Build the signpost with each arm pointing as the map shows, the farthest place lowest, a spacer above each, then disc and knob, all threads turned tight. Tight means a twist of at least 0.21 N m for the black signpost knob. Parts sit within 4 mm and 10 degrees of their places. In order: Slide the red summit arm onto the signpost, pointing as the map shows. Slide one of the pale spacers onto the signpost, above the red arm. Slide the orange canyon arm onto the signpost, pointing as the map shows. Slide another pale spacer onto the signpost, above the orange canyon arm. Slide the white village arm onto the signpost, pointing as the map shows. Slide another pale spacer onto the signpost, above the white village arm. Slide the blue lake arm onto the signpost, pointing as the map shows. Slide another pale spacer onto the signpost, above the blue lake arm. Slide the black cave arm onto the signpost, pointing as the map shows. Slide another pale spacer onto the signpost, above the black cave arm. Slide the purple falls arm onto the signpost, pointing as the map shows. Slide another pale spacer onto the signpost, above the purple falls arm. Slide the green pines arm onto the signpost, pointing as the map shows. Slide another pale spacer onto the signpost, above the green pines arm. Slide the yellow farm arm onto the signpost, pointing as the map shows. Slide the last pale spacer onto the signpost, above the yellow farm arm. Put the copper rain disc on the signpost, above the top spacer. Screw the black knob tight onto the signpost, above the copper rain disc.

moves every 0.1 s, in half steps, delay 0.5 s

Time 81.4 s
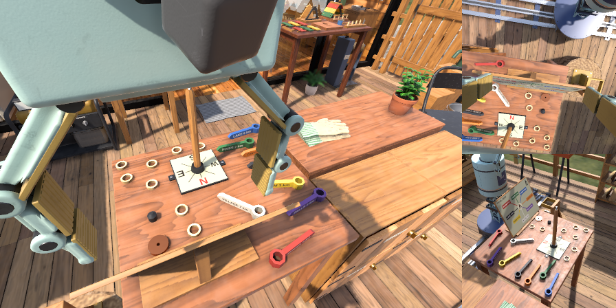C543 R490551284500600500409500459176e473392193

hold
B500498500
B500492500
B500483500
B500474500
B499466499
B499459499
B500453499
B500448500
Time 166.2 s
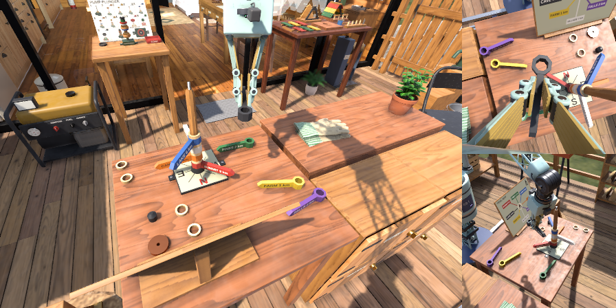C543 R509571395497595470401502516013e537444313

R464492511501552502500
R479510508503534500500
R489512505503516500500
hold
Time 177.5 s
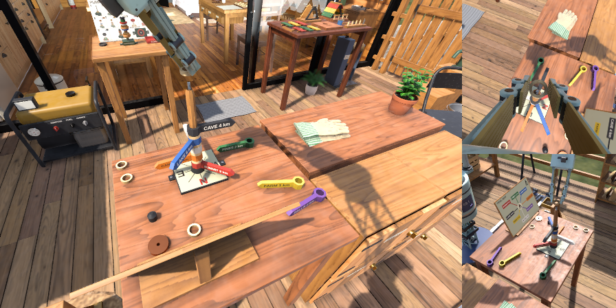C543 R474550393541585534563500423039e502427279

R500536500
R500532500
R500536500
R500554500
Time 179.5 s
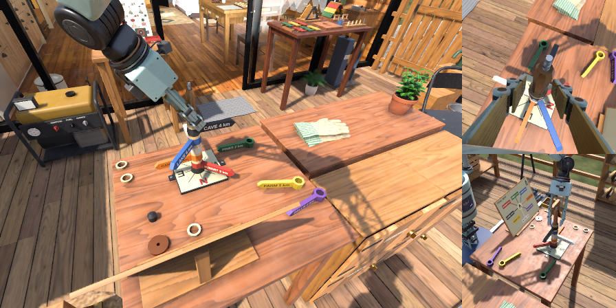C543 R474593393541585533563500423056e492444293

R473456475
R472458473500498500500
R471462466498488501500
R477470457495480503497
R499496450490480510500
R524526444483486514493
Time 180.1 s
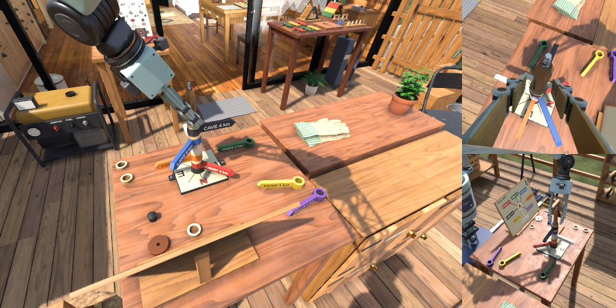C543 R471588391541585534564500423056e492441289

R559552444479494519500
R584566446478500520497
R606568453477504519500
R615566461478508518500
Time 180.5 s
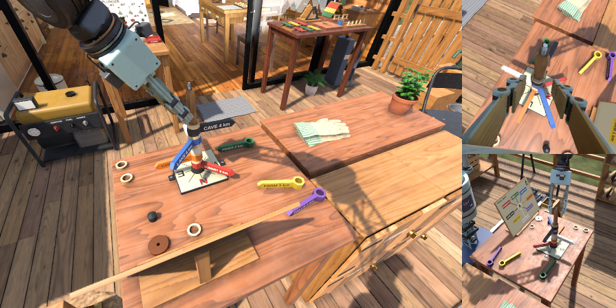C543 R466581384537586536570500428056e493435282

R621560471480510517500
R626552478482510513496
R628548484484510511500
R628546488487512509500
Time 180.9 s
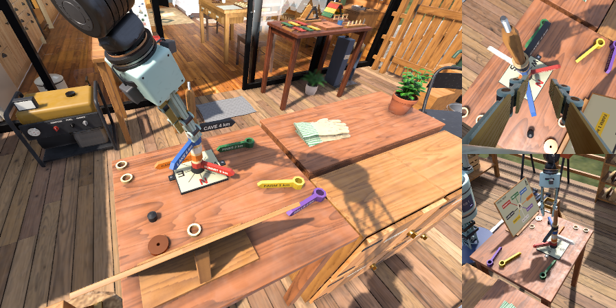C543 R476590372524593528574501433046e503427281

R631542491489512508500
R629538493490510507500
R629538495493510505500
R629540495495512503500
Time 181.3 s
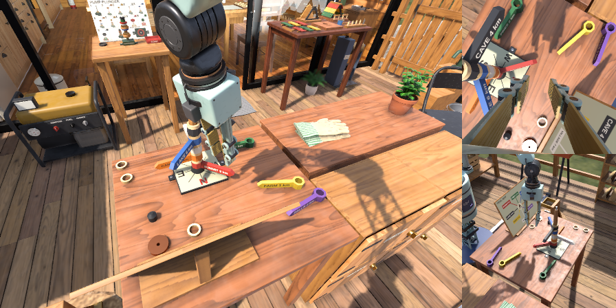C543 R505605364513598514570501428042e525426291

R627546496495512503500
R621552496495510503500
R604556495495510503500
R583556493496508501500
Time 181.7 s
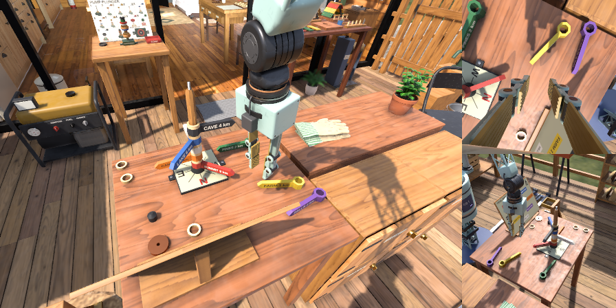C543 R530613362507600506565501424042e539428297

R556548493497506500500
R531536493499504498500
R514518495
hold
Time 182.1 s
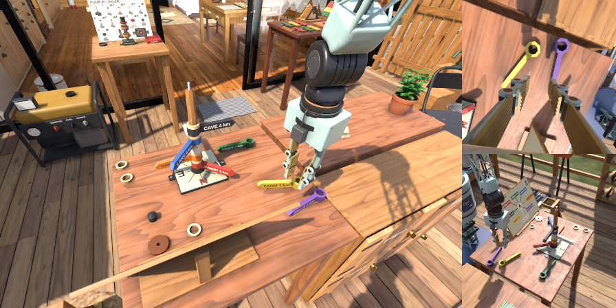C543 R560624361501600502557501418042e564435308

hold
hold
hold
hold
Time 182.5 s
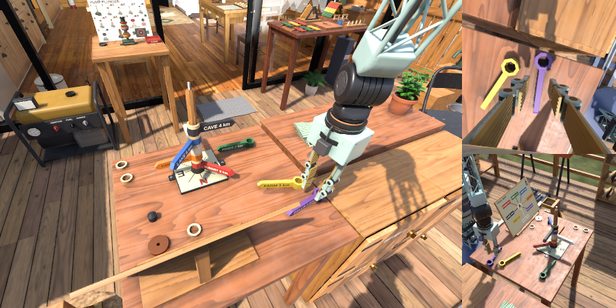C543 R571633359499600500554500416042e570440313

hold
hold
hold
R497514500
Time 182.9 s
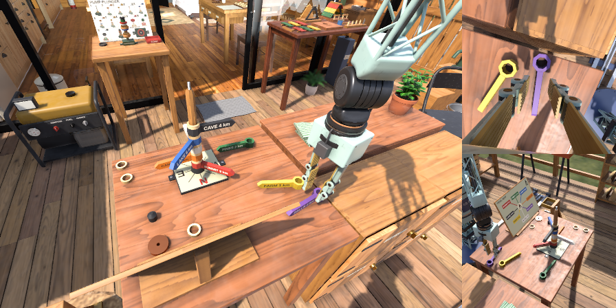C543 R571634359500600500554500416042e570440313

R499530498
R500542500
R500542500
R500534500
R500524500501500502460
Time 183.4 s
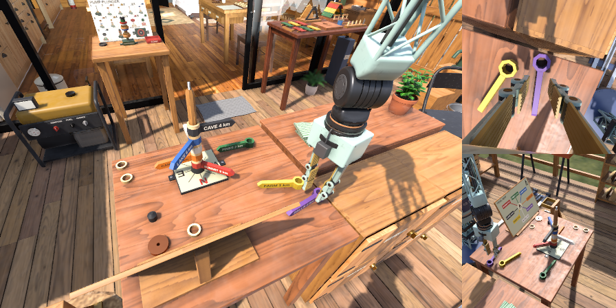C543 R571635359500600500554500416042e570441314

R500512500501500502460
R500506500500500500460
R500500500502500499462
hold
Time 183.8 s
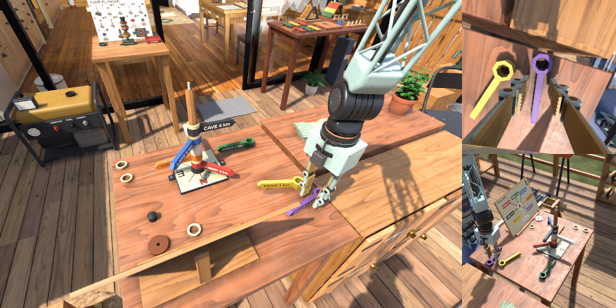C543 R571643359500600499554499416042e570446318

hold
R500500500
hold
hold
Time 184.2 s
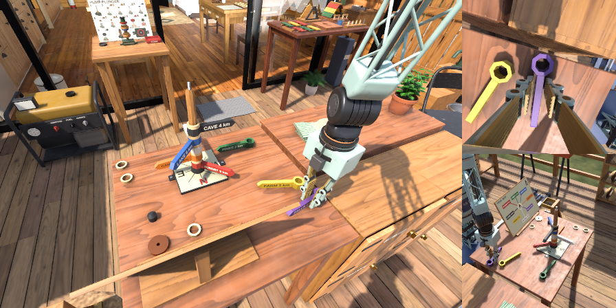C543 R571645359500600500554500416018e570449320

R500480500
R500458500500502500500
R497440500498506501500
R488432501498510501500
R466416504497516500500
R441402507499520498500
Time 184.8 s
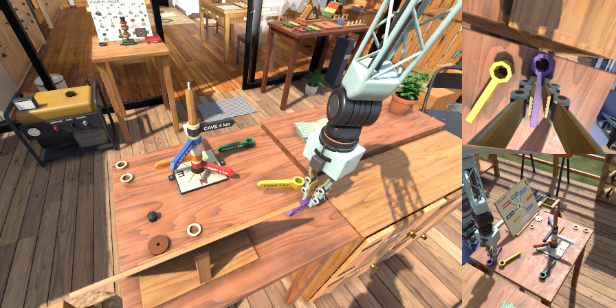C543 R571645359500600500554500416013e570449320

R422400511499522498500
R412402513498520501500
R404406516498518501500
R399408517498518504500
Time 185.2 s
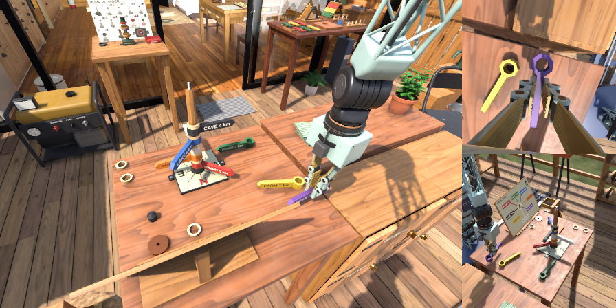C543 R568628359499600501547501412013e568436310

R396410519498518504500
R397412523498518504500
R396414526500518503500
R397416528500518503500
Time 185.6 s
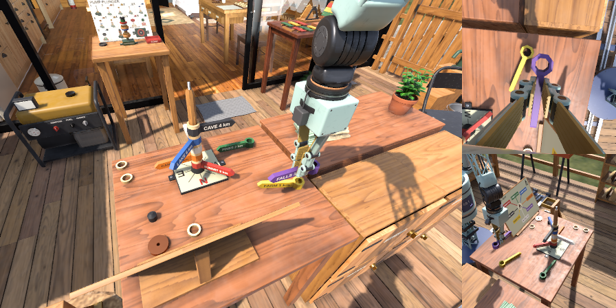C543 R552609362501600501534500406013e558426299

R396418529501518504500
R395418532499520506500
R396418536499520506500
R395420539501520504500
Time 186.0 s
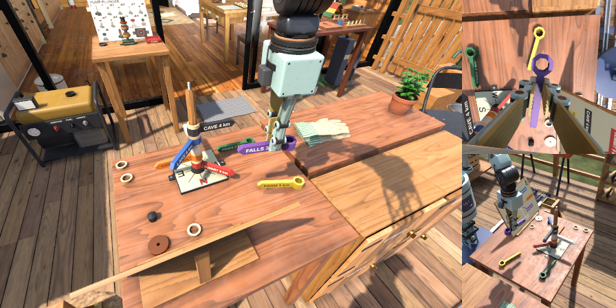C543 R530589367501600500521500402013e547419289

R393424543501522504500
R394426547501524504500
R394436555501526504500
R394446557501530504500
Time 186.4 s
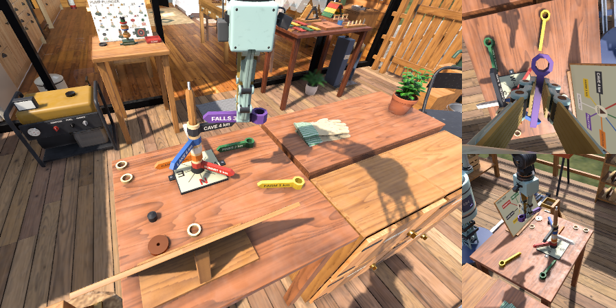C543 R508571373500600500506500400013e538416283

R405470559501530502500
R420494556503528500500
R445516543503522500500
R468522527503514500500
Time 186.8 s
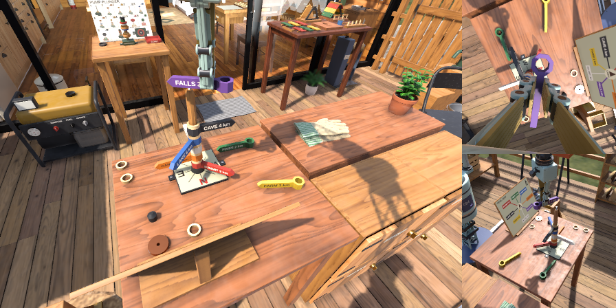C543 R483552385499600500486499401013e526421285

R488518514
R496508505501502502500
hold
hold
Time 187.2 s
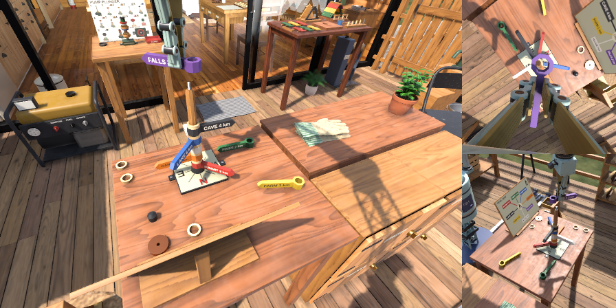C543 R467548395500600499468499405013e518430292

hold
R501500502
hold
R501500502
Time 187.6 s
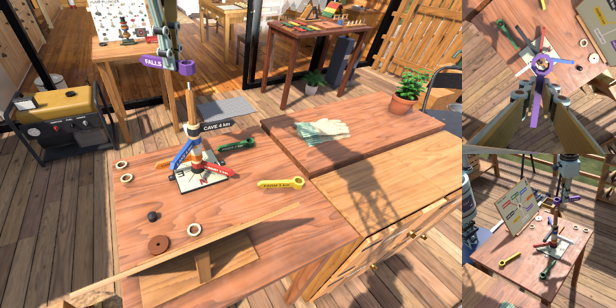C543 R464551398500600500464500407013e515434296

R501500502
hold
hold
hold
R500520500
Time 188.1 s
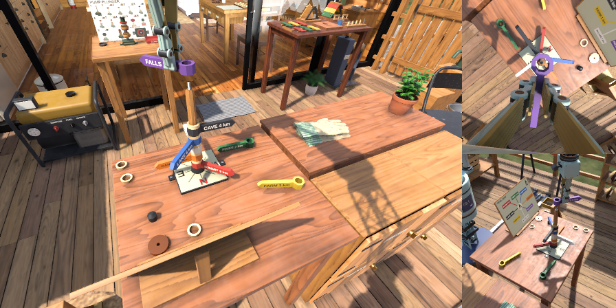C543 R464551398500600500464500407013e515434296

R499538498
R498552501
R500548500
R500542500
R500532500
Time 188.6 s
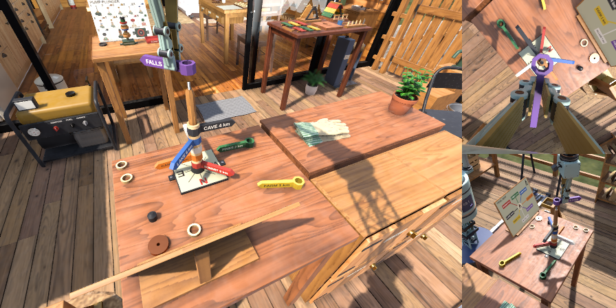C543 R465552398500600500464500407013e515435296

R500530500
R500534500
R500548500
R500562500
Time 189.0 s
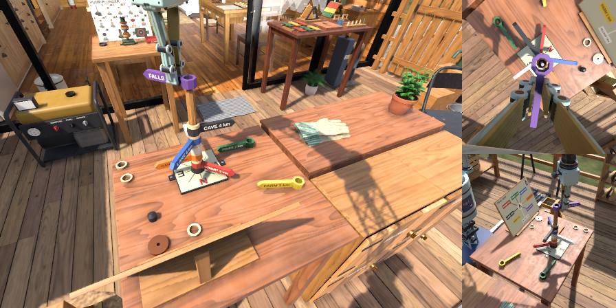C543 R464562398500600500464500407013e513437298

R500576500
R500576500
R500560500
R500542500
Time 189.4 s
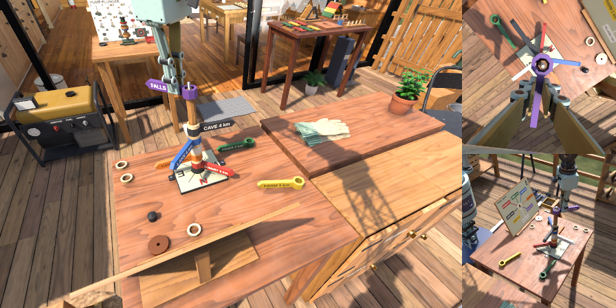C543 R464571398500600500464500407013e512440301

R500524500
R500520500500500500521
R500512500
hold
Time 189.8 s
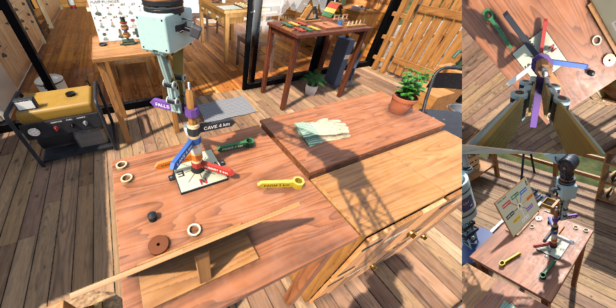C543 R464585398500600499464499407013e510445304

hold
hold
hold
hold
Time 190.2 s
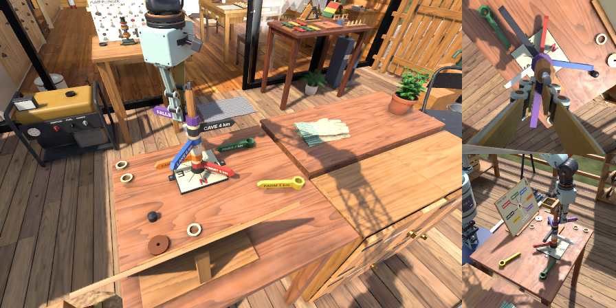C543 R464591398500600500464500407015e510447306

hold
hold
hold
R499500498
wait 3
R498482501
R496462501
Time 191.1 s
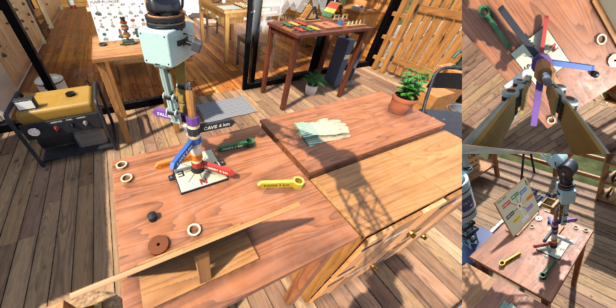C543 R464591398500600500464500407034e509448306

R493446500
R489446498500502500504
R475454486500506500500
R458468471501510502510
R432498455501512502500
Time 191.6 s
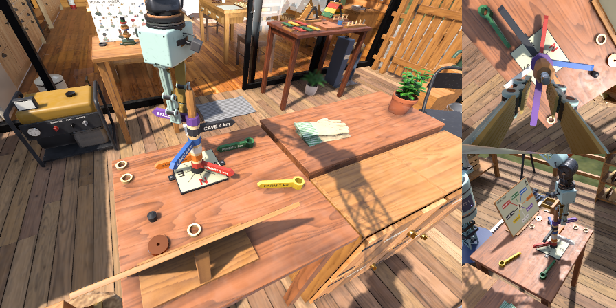C543 R464588398500600500464500407034e510446305

R417524444500514503506
R409550444498516501500
R410566451500518500505
R413584463500518500500
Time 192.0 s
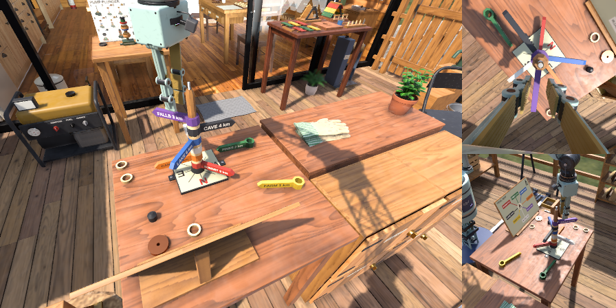C543 R460578396499600501461500408042e509441300

R420594473500520503500
R429604486500522503500
R437610498498522501504
R445614505498522501500
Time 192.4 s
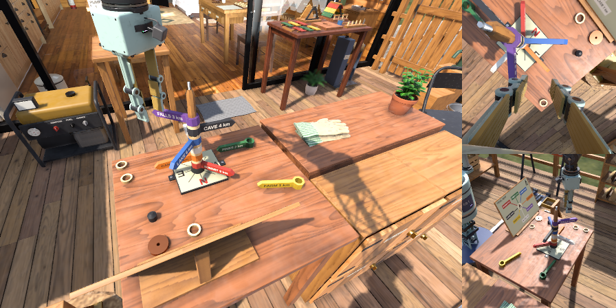C543 R442584385499600501450500413053e497445296

R452614509501522502500
R461604508502520503500
R467588506502516503500
R478562503502510503500
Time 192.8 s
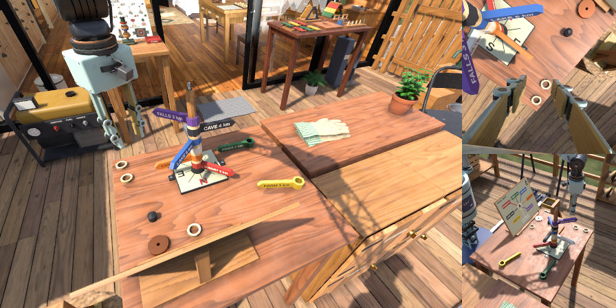C543 R425605380500600500437500422058e483461301

R487540502503506505500
R496518501503504505500
hold
hold
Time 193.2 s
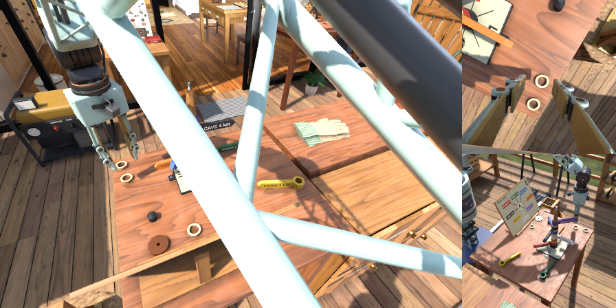C543 R416626381502600499427500432059e475476305

hold
R501520502
R501540502
R500546500
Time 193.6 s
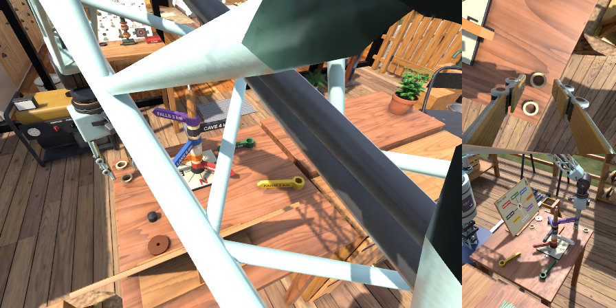C543 R412636381500600500423500437059e472482307

R500532500500500500460
R500516500500500500460
R500508500500500500460
R500500500500500500460
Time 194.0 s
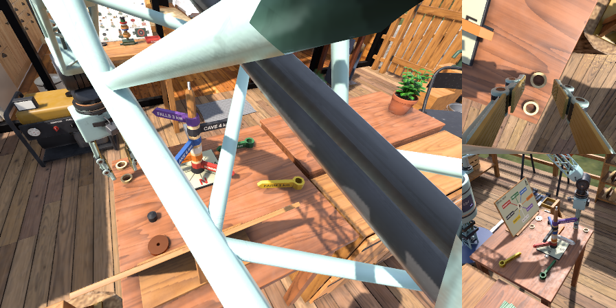C543 R412637381500600500423500437059e472483307

R500500500500500500490
R500502500500500500490
R500498500500500500490
hold
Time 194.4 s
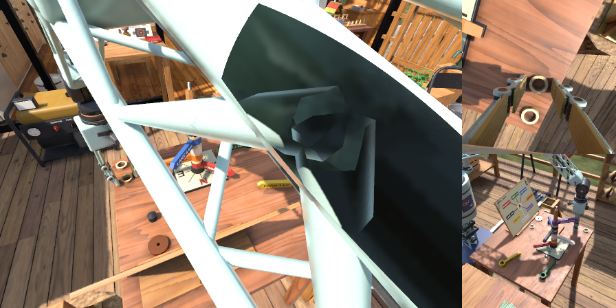C543 R412645381500600500423500437041e471488309

hold
hold
R500480500
R500460500
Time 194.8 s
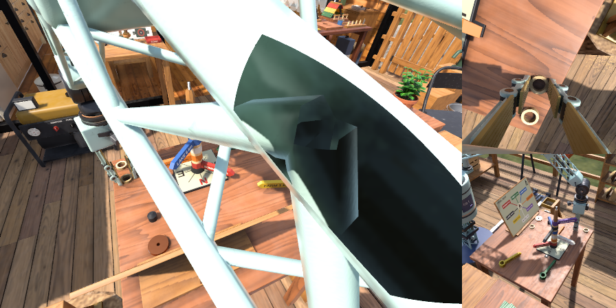C543 R412645381500600500423500437039e471488309

R502440499500504500500
R504434502500508500500
R512410506500516500500
R523392508500524500500
